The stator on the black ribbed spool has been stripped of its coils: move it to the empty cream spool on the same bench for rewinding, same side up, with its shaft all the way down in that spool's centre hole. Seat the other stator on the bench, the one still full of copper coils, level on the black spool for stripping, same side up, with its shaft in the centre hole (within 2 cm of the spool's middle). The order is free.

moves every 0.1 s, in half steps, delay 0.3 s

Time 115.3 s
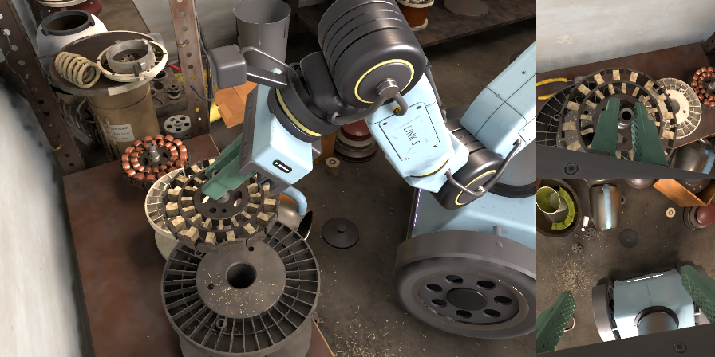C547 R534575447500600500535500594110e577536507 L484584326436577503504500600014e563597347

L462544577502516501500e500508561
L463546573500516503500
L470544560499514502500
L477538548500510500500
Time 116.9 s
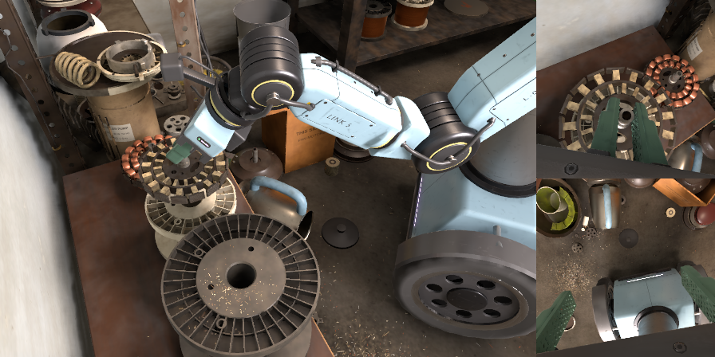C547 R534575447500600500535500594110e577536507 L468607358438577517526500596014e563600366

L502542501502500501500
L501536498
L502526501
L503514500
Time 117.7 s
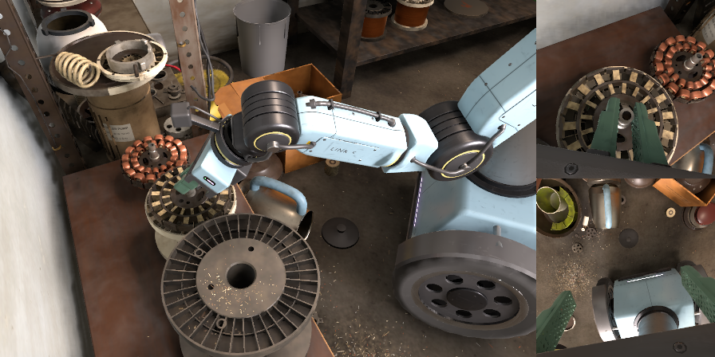C547 R534575447500600500535500594110e577536507 L468623359438577517527500596015e570604367

hold
hold
hold
hold
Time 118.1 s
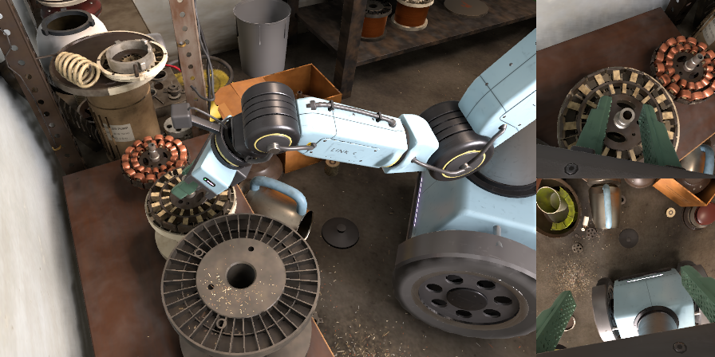C547 R534575447499600500535500594110e577536507 L468623358438577517526500596030e570604367

L500484500500500500520
L499466504
L491452521500506500500
L483454540500510500500
L473468560500514500500
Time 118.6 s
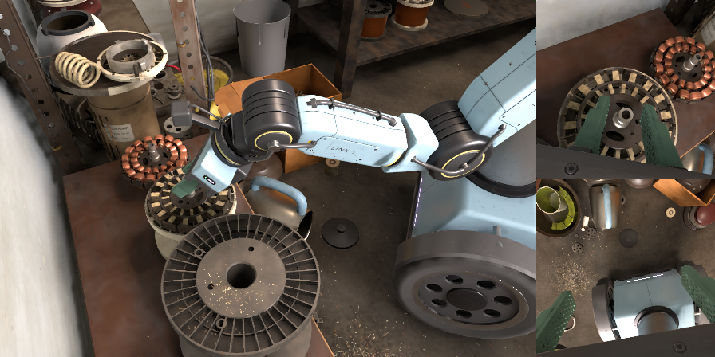C547 R534575447500600500535500594110e577536507 L468621359438577517526500596040e570604367

L466490575500516500500
L462512577500516500500e474478517
L462524574500516500500
L463530565500516500500
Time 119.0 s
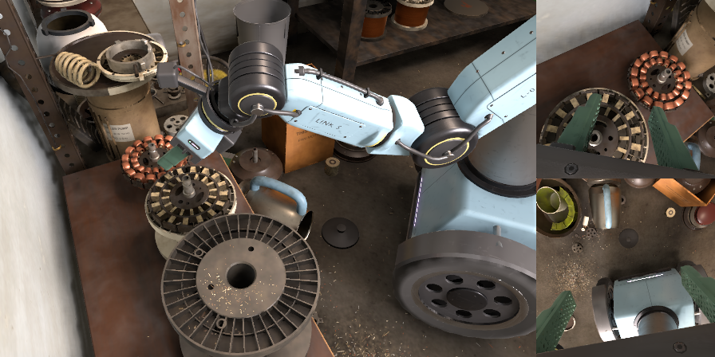C547 R534575447499600500535500594110e577536507 L463613369440577522534500594050e564600369

L465532557500514500500
L471528540499510502500
L480520525499506502500
L490512513
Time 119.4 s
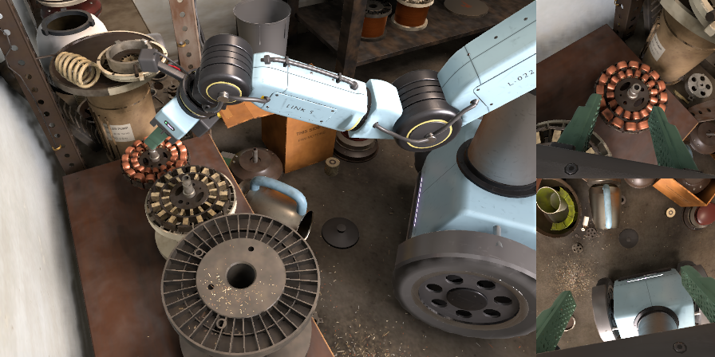C547 R534575447499600500535500594110e577536507 L455619384443577529545500589050e558595373

hold
L500500500
hold
L500502500501500498490
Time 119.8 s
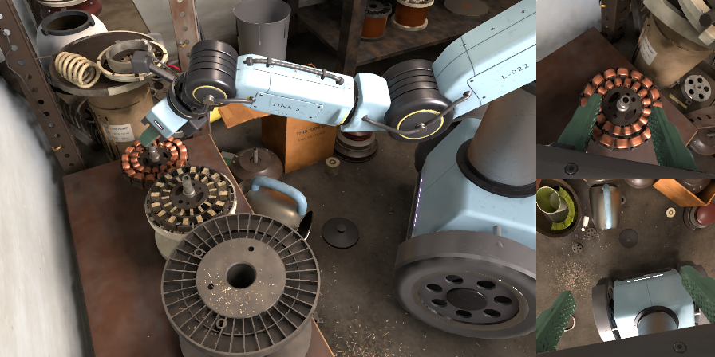C547 R534575447499600500535500594110e577536507 L451623389444577531549500587050e555592375

L495512503
L487524507500500500495
L480540512
L479546514502500501497
L481542511
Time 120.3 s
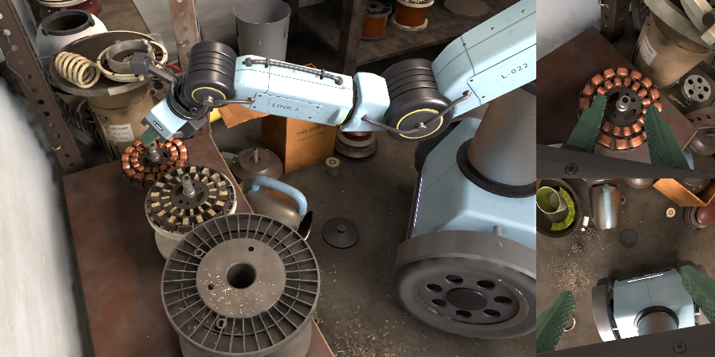C547 R534575447499600500535500594110e577536507 L451624390445577531549500587040e555591375

L487536507
L489524504500498500500
L493518502
hold
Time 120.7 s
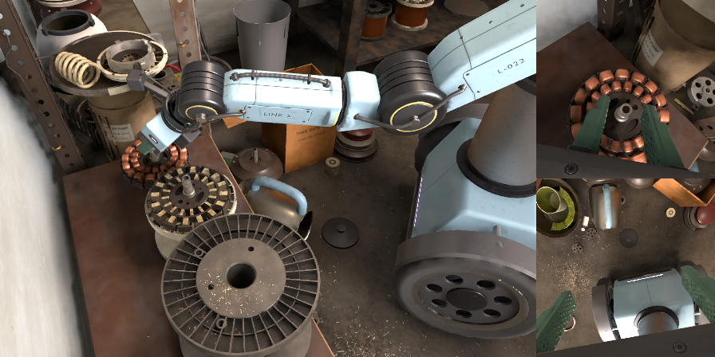C547 R534575447499600500535500594110e577536507 L447633392444577532549499587034e552588375

hold
hold
L502500501500500500466
hold
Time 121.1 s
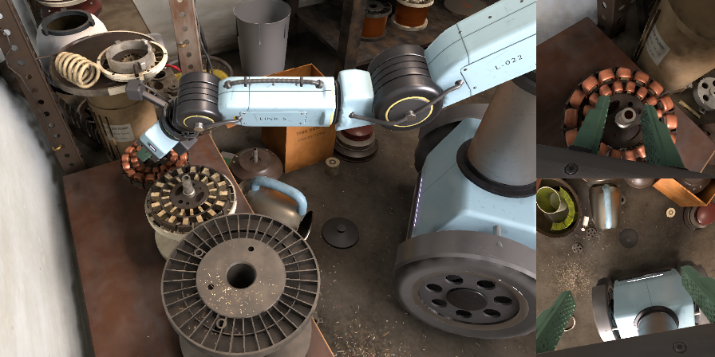C547 R534575447499600500535500594110e577536507 L445637393444577532549499587034e550586375

L500500500
hold
hold
hold
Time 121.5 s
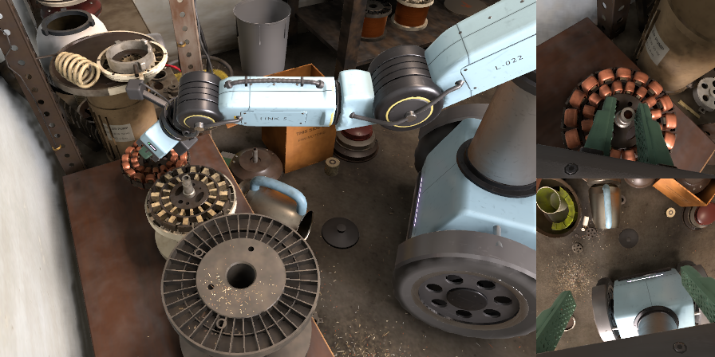C547 R534575447499600500535500594110e577536507 L446637393444577532549499587015e550586375

L498486499
L498468499
L494438495499496502500
L489408491502492504500
L491394475502490504500
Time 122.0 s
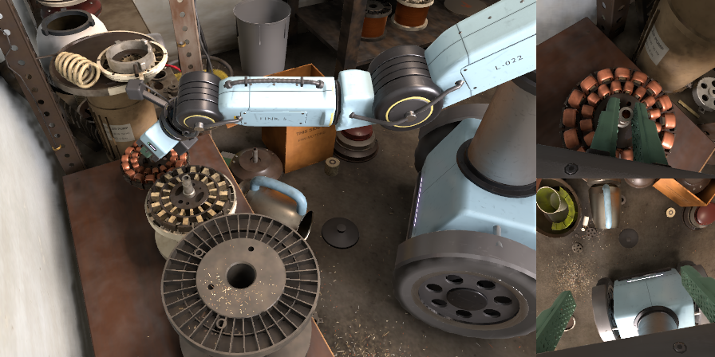C547 R534575447500600500535500594110e577536507 L446637393444577532549499587015e550586375

L502384458502488504500e499500489
L512388440501488506500
L522402431501488506500
L531422422502488504500
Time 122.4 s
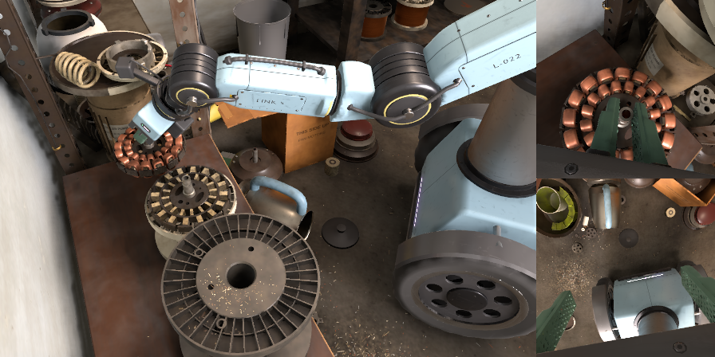C547 R534575447500600500535500594110e577536507 L445624390445578529545499589015e550586376

L537428415501486506500
L544438412499486504500
L547446412502488504500
L551454410502488504500
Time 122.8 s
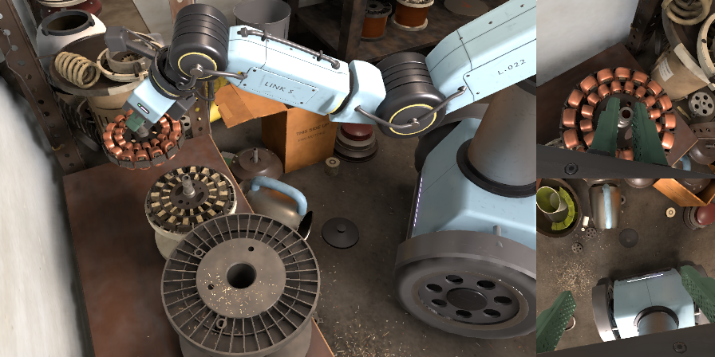C547 R534575447500600500535500594110e577536507 L449606376442578524536499593015e551588372

L555458408499486504500e519520459
L558462411499486504500
L560468412499488504500
L562474412500488503500
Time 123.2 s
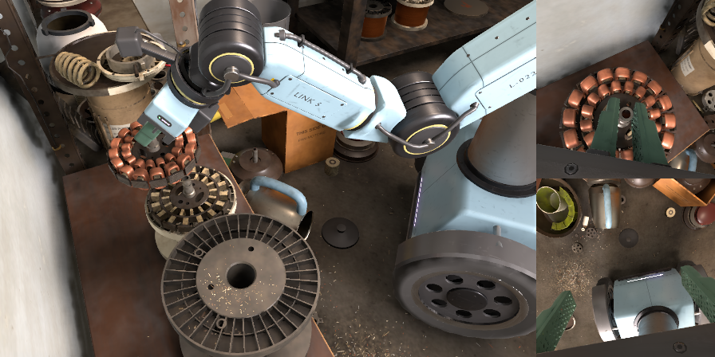C547 R534575447500600500535500594110e577536507 L459597357440578518527499596015e554591365

L565478411500488503500
L565482411499488504500e531518461
L564486416499488504500e534518460
L558490426499488504500
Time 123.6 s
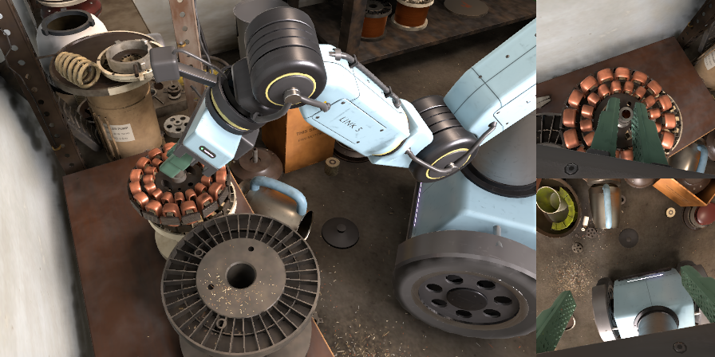C547 R534575447500600500535500594110e577536507 L472593338438578512518499598015e559595357

L552494441499490502500
L537496460499494502500
L524498473500496503500
L513494487
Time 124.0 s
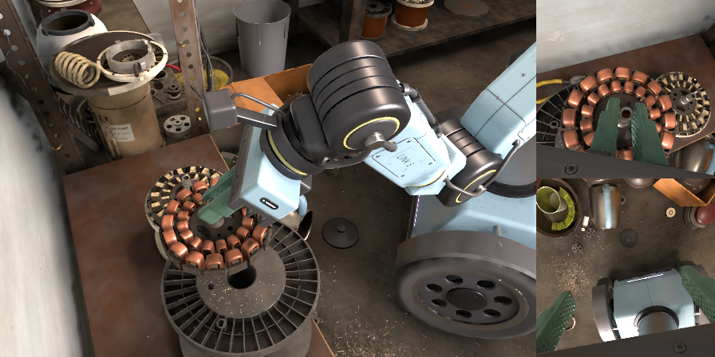C547 R534575447500600500535500594110e577536507 L486593320437577506509499600015e565599350

hold
L503488500
L503490500
hold
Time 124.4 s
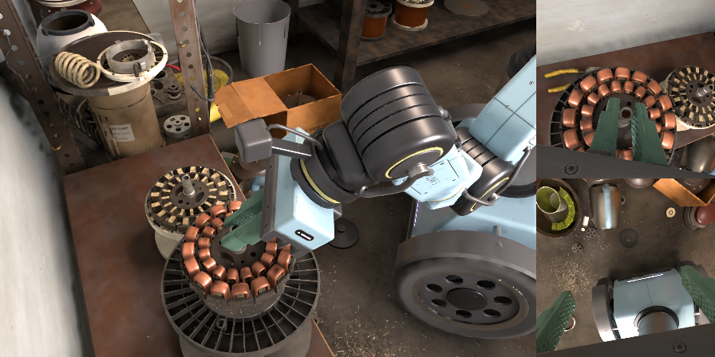C547 R534575447500600500535500594110e577536507 L491594314436577504505499600015e568601348

hold
hold
L504488501
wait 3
L502504504
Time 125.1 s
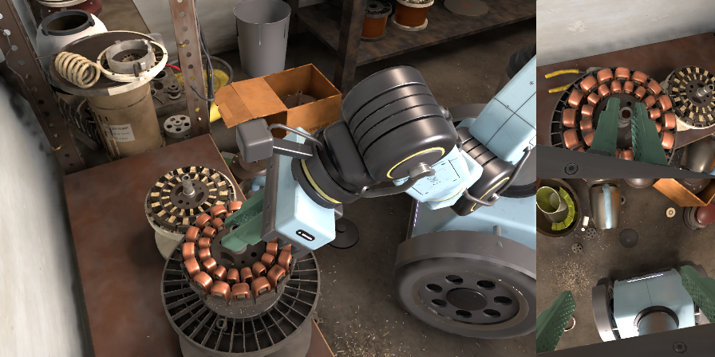C547 R534575447500600500535500594110e577536507 L491594314436577504505499600015e568601348

L503516505
L503530505500500503500
L502534501e524516509
L502532501
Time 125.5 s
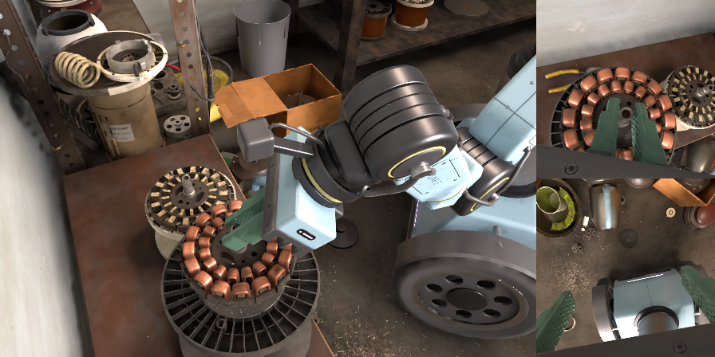C547 R534575447500600500535500594110e577536507 L491594314436577504505499600015e569601348

L503524500
L504512501
L502514501500500500516
L502514501501500498500
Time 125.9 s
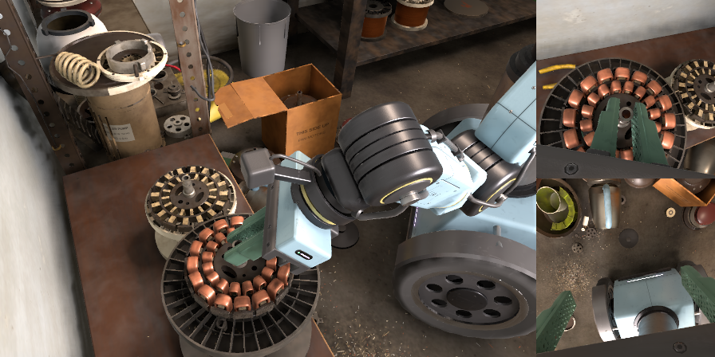C547 R534575447500600500535500594110e577536507 L491603314436576504505499600015e573604350

hold
hold
hold
hold
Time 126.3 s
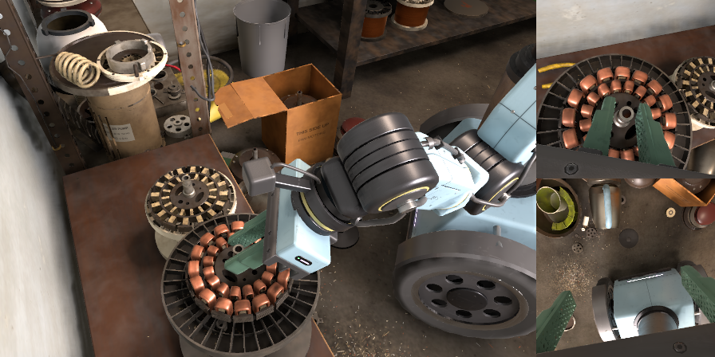C547 R534575447499600500535500594110e577536507 L491606314435576503505500600030e575605351

hold
hold
hold
hold
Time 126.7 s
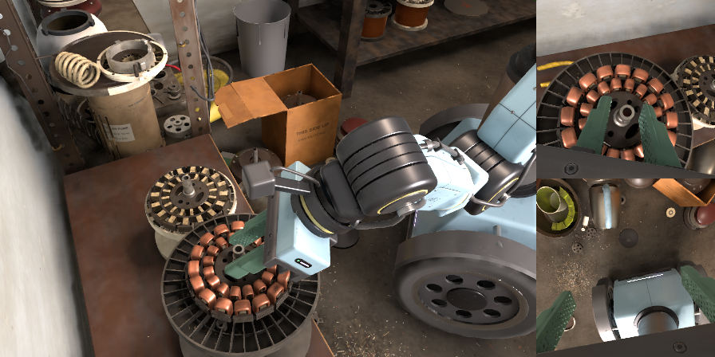C547 R534575447500600500535500594110e577536507 L492607314436576504505500600031e575605351

L498502499
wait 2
L506484499500500500525
L513464500500500500540
L524442499500500500540
L538432497500500500540
L549432496500500500540e491490475
